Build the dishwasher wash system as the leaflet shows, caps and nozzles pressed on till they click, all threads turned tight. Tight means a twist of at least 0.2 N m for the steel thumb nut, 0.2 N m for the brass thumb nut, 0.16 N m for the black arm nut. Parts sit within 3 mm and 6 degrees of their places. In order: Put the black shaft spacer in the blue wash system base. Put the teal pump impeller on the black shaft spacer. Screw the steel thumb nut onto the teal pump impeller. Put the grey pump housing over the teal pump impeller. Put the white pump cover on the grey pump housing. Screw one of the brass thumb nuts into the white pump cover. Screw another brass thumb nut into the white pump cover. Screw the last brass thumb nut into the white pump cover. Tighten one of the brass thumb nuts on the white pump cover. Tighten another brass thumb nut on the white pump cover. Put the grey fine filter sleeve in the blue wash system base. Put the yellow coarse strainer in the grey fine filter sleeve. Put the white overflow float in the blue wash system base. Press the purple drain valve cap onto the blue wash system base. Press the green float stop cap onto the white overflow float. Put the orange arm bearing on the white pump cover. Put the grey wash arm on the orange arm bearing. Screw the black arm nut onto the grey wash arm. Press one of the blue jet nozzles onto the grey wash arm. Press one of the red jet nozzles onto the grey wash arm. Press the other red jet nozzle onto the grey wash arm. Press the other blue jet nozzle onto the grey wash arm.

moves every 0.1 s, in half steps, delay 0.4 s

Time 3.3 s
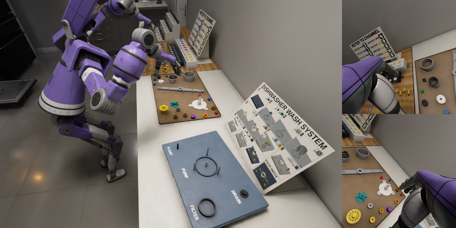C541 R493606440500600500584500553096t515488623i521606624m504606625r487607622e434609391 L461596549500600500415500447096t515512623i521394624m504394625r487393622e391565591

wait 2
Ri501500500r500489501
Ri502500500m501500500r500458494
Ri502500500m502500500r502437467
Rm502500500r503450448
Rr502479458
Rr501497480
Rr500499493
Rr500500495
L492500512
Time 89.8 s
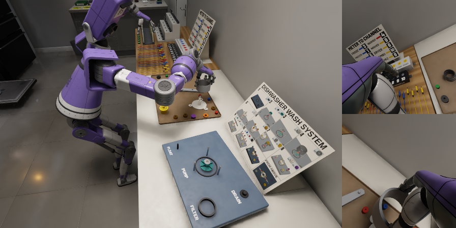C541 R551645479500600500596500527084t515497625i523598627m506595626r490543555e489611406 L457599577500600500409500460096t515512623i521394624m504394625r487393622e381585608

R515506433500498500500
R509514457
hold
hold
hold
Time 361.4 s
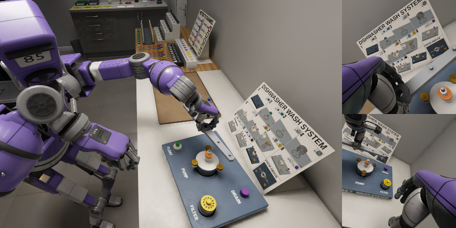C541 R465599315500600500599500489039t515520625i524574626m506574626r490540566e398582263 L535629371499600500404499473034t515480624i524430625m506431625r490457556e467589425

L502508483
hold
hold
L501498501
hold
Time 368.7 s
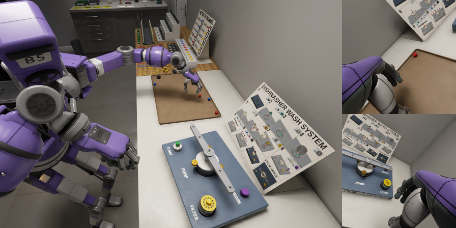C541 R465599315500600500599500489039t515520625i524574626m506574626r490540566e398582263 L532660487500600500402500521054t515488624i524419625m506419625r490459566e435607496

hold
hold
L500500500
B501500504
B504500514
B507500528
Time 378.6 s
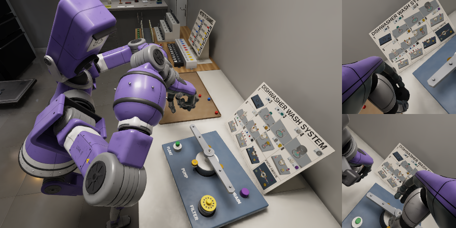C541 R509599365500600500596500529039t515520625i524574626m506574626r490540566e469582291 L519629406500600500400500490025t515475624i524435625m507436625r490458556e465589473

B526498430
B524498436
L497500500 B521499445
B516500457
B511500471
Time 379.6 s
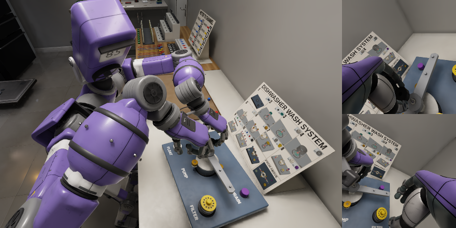C541 R511599322500600500599500489039t515520625i524574626m506574626r490540566e445582270 L537629356500600500405500531025t515475624i524435625m507436625r490458556e513589439

hold
hold
L499520501
L500538503
L501540501
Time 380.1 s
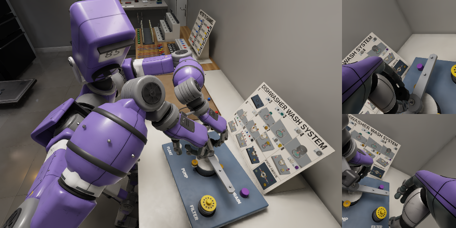C541 R511599322500600500599500489039t515520625i524574626m506574626r490540566e445582270 L536629356500600500405500531025t515475624i524435625m507436625r490458556e513590439

L501530501
L500522500
L500514500
L500510500
L500510500
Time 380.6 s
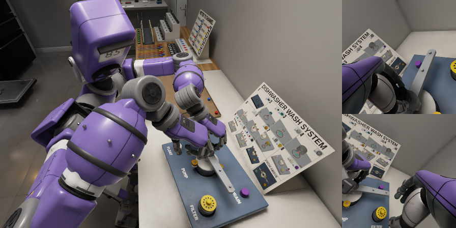C541 R511599322500600500599500489039t515520625i524574626m506574626r490540566e445582270 L536636356500600500405500531025t515475624i524435625m507436625r490458556e513593440

L500506500
hold
hold
L500502500t501489498i500506498m499505499r500499500
L500504500
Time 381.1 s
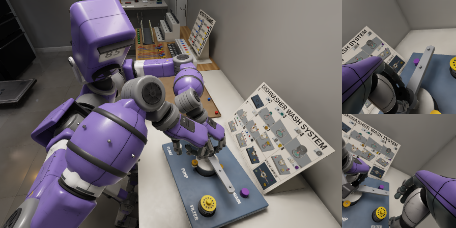C541 R511599322500600500599500489039t515520625i524574626m506574626r490540566e445582270 L536639356500600500405500531025t515475624i524435625m507436625r490458556e514595440

L500504500
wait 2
L504502498t500495499i499503499m500502499
L508504497t500501500i499500500m500501500
L511506497i500499500m500499500
L515508498t500500499i501497500m500497500
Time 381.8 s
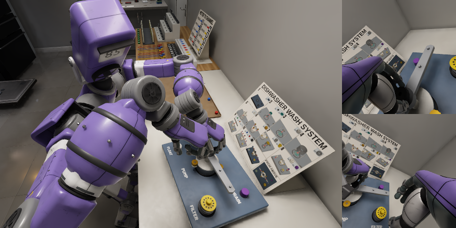C541 R511599322500600500599500489039t515520625i524574626m506574626r490540566e445582270 L536640356500600500405500531025t515475624i524435625m506436625r490457556e514596440

L520506507t501499499i501496500m500496500
L525504514t501498499i500496500m500496500
L531500514t500499500i500493501m500491501r500502504
L533500505t499496500i499494500m500492500r500503506e499494507
L531500493t500493500i499495500r500503507
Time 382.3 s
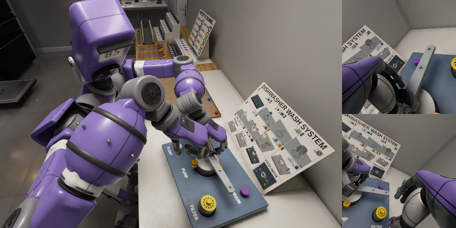C541 R511599322500600500599500489039t515520625i524574626m506574626r490540566e445582270 L539641356500600500405500531036t515485624i525433625m506434625r490457556e514597440

L526500483t501491500r500501505
L516500474t504489500m501500500r500500504
L505498467t507490500
L492498464t510493500
L478500467t511499500
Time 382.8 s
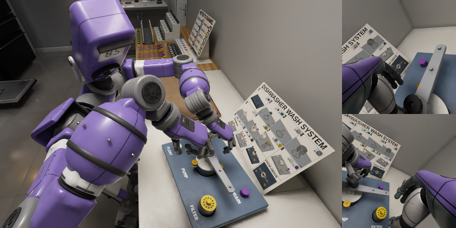C541 R511599323500600500599500489039t515520625i524574626m506574626r490540566e445582270 L546641357500600501405500531048t509488624i524425625m506425625r490460563e514597440

L470502479t511506501
L467502492t507511502
L468502506t503513502
L474500517t498511501
L486500525t496508501
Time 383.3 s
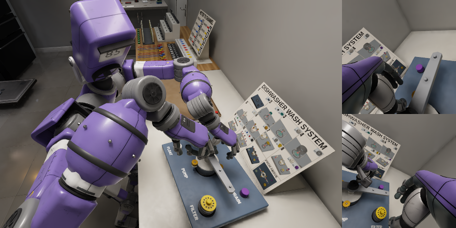C541 R511599322500600500599500489039t515520625i524574626m506574626r490540566e445582270 L545641350500600500405500531031t518471623i523425625m507425625r490460566e513596434

L496500529t495505500
L506500527t494502500
L517500523t495499500e500494521
L525500514t496497500
L529500504t497495500
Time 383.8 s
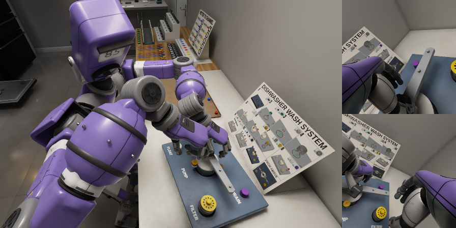C541 R511599322500600500599500489039t515520625i524574626m506574626r490540566e445582270 L539641355501600500405501530048t520488625i523425625m507425625r490460566e514597438

L528500493t499494499
L523500483t501491499
L516500474t504490499
L505498467t507491500
L491498465t510493501
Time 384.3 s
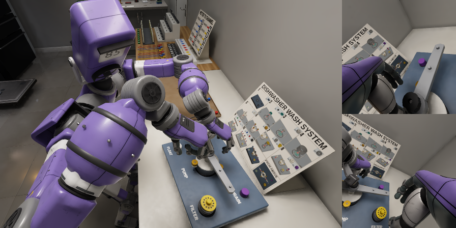C541 R511599323500600500599500489039t515520625i524574626m506574626r490540566e445582270 L544641358500600500405500531050t512490625i523425625m507425625r490460566e514597441

L478500467t511498501
L469502478t511505502
L465504491t508510502
L468504506t504513502
L474502517t499512501
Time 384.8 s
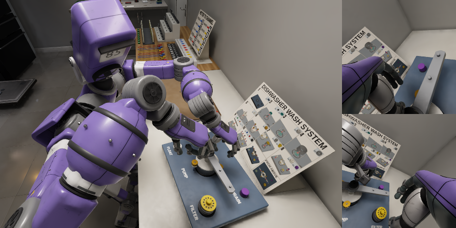C541 R511599323500600500599500489039t515520625i524574626m506574626r490540566e445582271 L547641352500600500405500531033t511473623i523425625m507425625r490460566e514597436

L486500525t497508500e500494527
L493500526t495505500e500494527
L498500517t494502500e500494518
Lt494499500e500500506
Lt496498500
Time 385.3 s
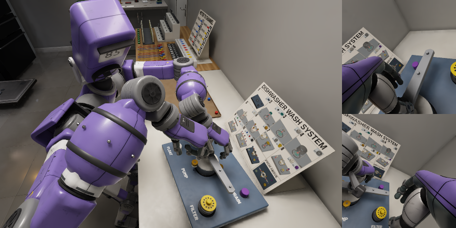C541 R511599322500600500599500489039t515520625i524574626m506574626r490540566e445583270 L539641352500600500405501531044t522484625i523425625m507425625r490460566e514597435

Lt497497499
Lt498496499
Lt498495499
L506500505t499495500
L512500513t499494500
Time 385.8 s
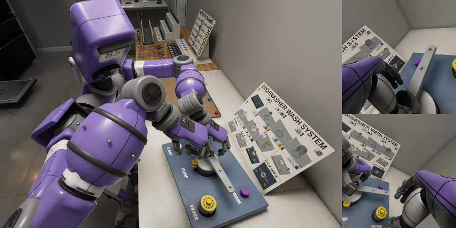C541 R511599322500600500599500489039t515520625i524574626m506574626r490540566e445582270 L539641355500600500405500531047t514488624i523425625m507425625r490460566e514596439

L522500517t500493500
L529500513t500492500
L530500500
L528500487t502491499
L521500476t504492499
L511500470t506493500
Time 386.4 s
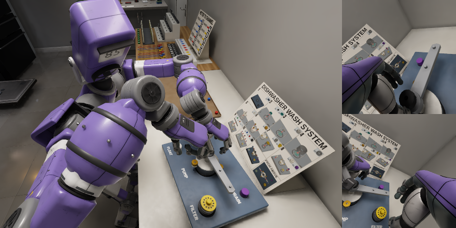C541 R511599323500600500599500489039t515520625i524574626m506574626r490540566e445582270 L542641358500600500405500531047t513488624i523425625m507425625r490460566e514596441

L497500468t508496500
L484500467t509500501
L474502475t509505501
L468504485t507510502
L467504500t503512502e500494500
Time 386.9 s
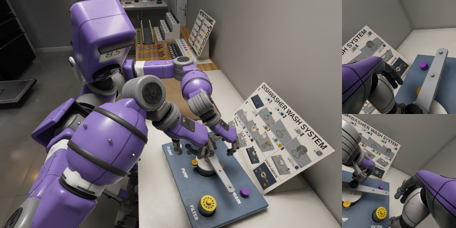C541 R511599323500600500599500489039t515520625i524574626m506574626r490540566e445582270 L547641353500600500405500531034t511474623i523425625m507425625r490460566e514597436

L472502513t499512501
L480500522t497508500
L492500527t495506500
L502500528t495503500
L513500525t495500500
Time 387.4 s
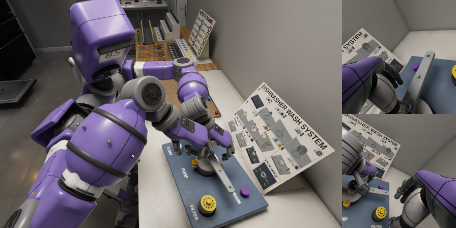C541 R511599322500600500599500489039t515520625i524574626m506574626r490540566e445583270 L540641351500600500405500531042t521482625i523425625m507425625r490460566e514596435

L519500517t496497500
L526500510t497496500
L528500498t498494500
L528500487t500492500
L520500478t502492500
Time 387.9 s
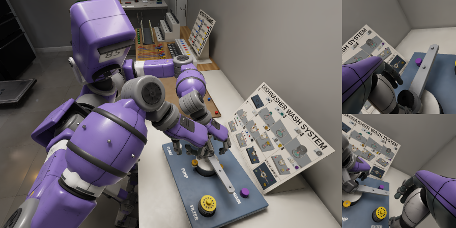C541 R511599323500600500599500489039t515520625i524574626m506574626r490540566e445583270 L541641358500600500405500530049t515490625i523425625m507425625r490460566e514597441

L510500471t505491500
L498500466t508492500
L484500467t511496500e498492469
L474502475t511502501
L467502486t510508501
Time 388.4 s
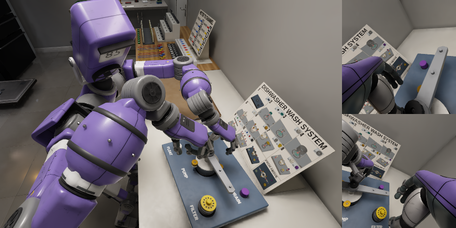C541 R511599323500600500599500489039t515520625i524574626m506574626r490540566e445583271 L547641355500600500405500531043t507483624i523425625m507425625r490460566e514597438

L466504499t506511502
L471504512t501513501
L479502521t497510501
L489500528t496507500
L502500528t494504500
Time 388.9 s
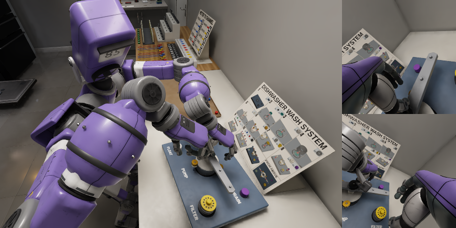C541 R511599322500600500599500489039t515520625i524574626m506574626r490540566e445582270 L543641350500600500405500531034t521474623i523425625m507425625r490460566e513596434

L513500525t495501500
L519500517t495498500
L526500510t496495500
L528500498t498493500
L526500489t500492500
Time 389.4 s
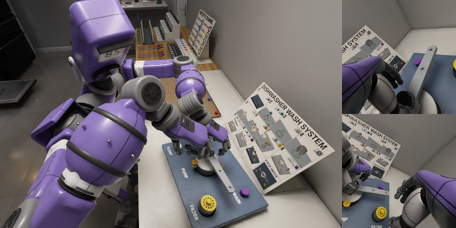C541 R511599323500600500599500489039t515520625i524574626m506574626r490540566e445582270 L540641357501600500405501531050t517490624i523425625m507425625r490460566e514597440

L520500478t503491500e500494476
L511500470t505492500e500494470
L498500466t508493500e498494472
L484500467t510497500e498496472
L474502475t510503501
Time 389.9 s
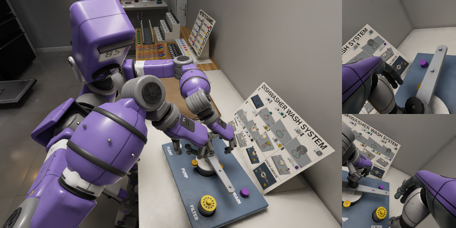C541 R511599323500600500599500489039t515520625i524574626m506574626r490540566e445582270 L547641356500600500405500531046t508486624i523425625m507425625r490460566e514597439

L467504486t509508501
L466504499t505511502
L470504513t501513502
L480500522t497510501
L490500526t496506500
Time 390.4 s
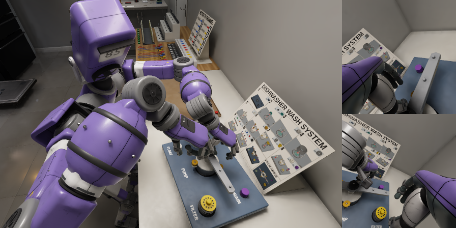C541 R511599322500600500599500489039t515520625i524574626m506574626r490540566e445582270 L544641350500600500405500531033t519473623i523425625m507425625r490460566e513596434

L496500523t494503500
Lt494500500
Lt496498500
Lt498496500
Lt499496500
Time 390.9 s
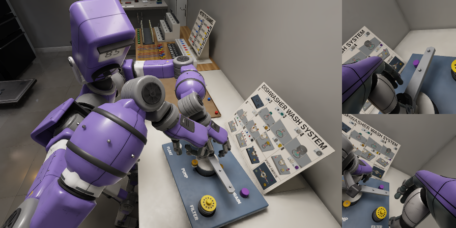C541 R511599322500600500599500489039t515520625i524574626m506574626r490540566e445582270 L539641355501600500405501530048t518488625i523425625m507425625r490460566e514596439

L506500505t499495499
L514500515
L522500517t499494499
L528500511t500493500
L530500500t500491500
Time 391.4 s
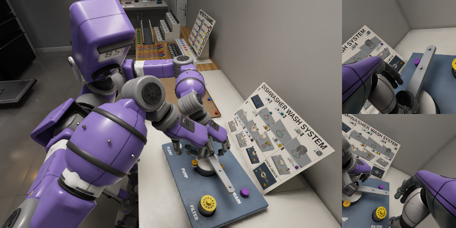C541 R511599322500600500599500489039t515520625i524574626m506574626r490540566e445582270 L539641355500600500405500531047t515487625i523425625m507425625r490460566e514596439

L530500487t502490500
L521500476
L511500470t506492499
L497500468t508495500
L484502470t508500500e499494475
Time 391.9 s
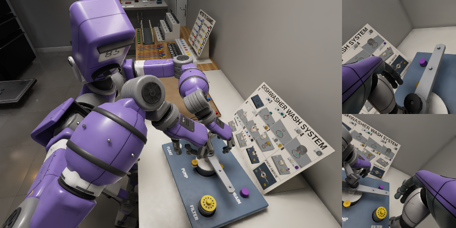C541 R511599323500600500599500489039t515520625i524574626m506574626r490540566e445582270 L546641357500600500405500531045t510485624i523425625m507425625r490460566e514597440

L475502477t507505501
L469502486t505509501
L470502500t501511502
L474502514t498511501
L480502522t496509501
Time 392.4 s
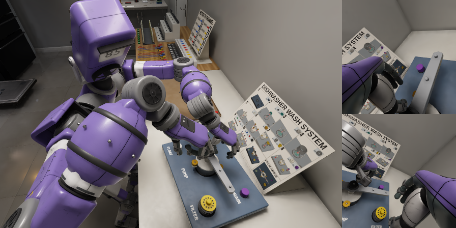C541 R511599322500600500599500489039t515520625i524574626m506574626r490540566e445582270 L545641350500600500405500531032t518472623i523425625m507425625r490460566e513596434

L492502527t494507500
L502500528t494504500
L511500526t494500500
L521500519t496497500
L526500510t497496500
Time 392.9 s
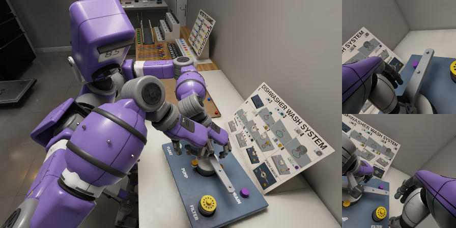C541 R511599322500600500599500489039t515520625i524574626m506574626r490540566e445582270 L539641354501600500405501530047t519487625i523425625m507425625r490460566e514597438

L528500498t499495500
L528500487t501494500e501496484
L520500478t503494500e500494476
L510500471t506493500e500496470
L497500468t509493500
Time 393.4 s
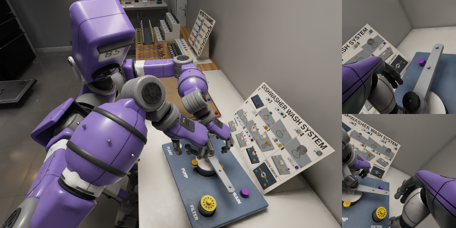C541 R511599323500600500599500489039t515520625i524574626m506574626r490540566e445582270 L544641358500600500405500530048t511488624i523425625m507425625r490460566e514597441

L484500467t511496500
L473500473t511502501
L466502483t509508501
L466504499t505511502
L472502513t501511501
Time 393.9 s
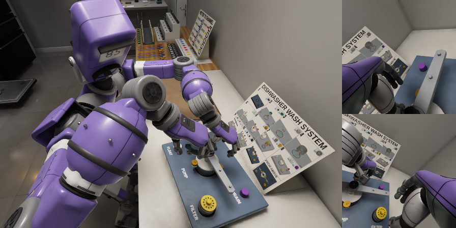C541 R511599323500600500599500489039t515520625i524574626m506574626r490540566e445582270 L547641352500600500405500531034t511474623i523425625m507425625r490460566e514596435

L479500521t498508501
L489500528t497505500
L500500530t496503500
L513500528t496500500
L521500521t496498500
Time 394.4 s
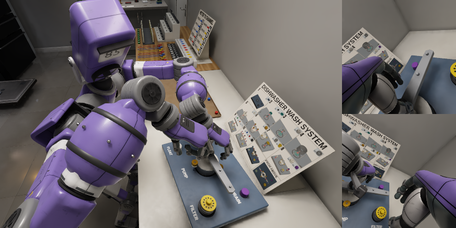C541 R511599322500600500599500489039t515520625i524574626m506574626r490540566e445582270 L539641352501600500405501531045t521485624i523425625m507425625r490460566e514597436

L529500513t496496500e499494510
L531500498t498495500
L529500486t499493500
L520500475t502493500
L511500467t504493500
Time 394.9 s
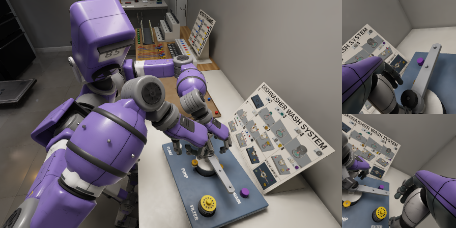C541 R511599323500600500599500489039t515520625i524574626m506574626r490540566e445582270 L543641358500600500405500531049t514489625i523425625m507425625r490460566e514597442

L498500466t507494500
L484500464t509497500
L473502473t509502501
L465502485t508507501
L465502501t503509501
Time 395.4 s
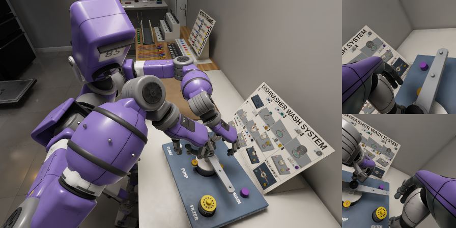C541 R511599323500600500599500489039t515520625i524574626m506574626r490540566e445582270 L548641353500600500405500531038t509478624i523425625m507425625r490460566e514597436

L470502513t500509501
L479500524t498507500e501494523
L486500531t496505500e500490530
L493500526t496502500e500496527
L496500513t496499500
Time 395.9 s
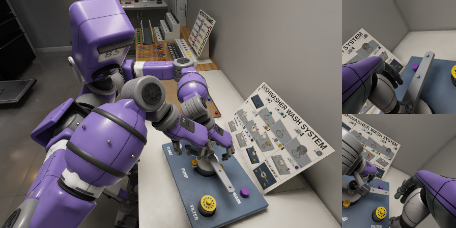C541 R511599322500600500599500489039t515520625i524574626m506574626r490540566e445582270 L541641350500600500405500531041t520481624i523425625m507425625r490460566e513597433

Lt498496500
Lt499495500
hold
L496498502
L490500505
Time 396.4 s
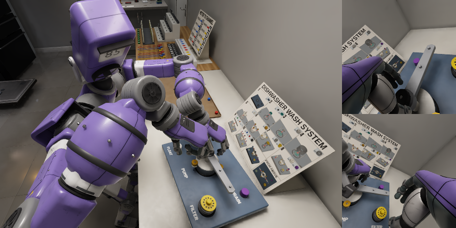C541 R511599322500600500599500489039t515520625i524574626m506574626r490540566e445582270 L538641356500600500405500531045t515485624i523425625m507425625r490460566e514596439

L489500503
hold
hold
hold
Lt500495500i500504500m500505500
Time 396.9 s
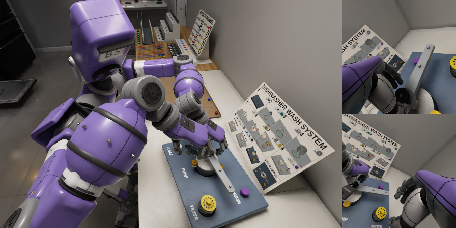C541 R511599322500600500599500489039t515520625i524574626m506574626r490540566e445582270 L536641356500600500405500531042t515482625i523425625m507425625r490460566e514596440

hold
Lt500495500i500504500m500505500
Lt500495500i500504500m500505500
Lt500495500i500504500m500505500
Lt499500500i500504500m500505500
Lt500501500i500504501m500501500
Li500504500
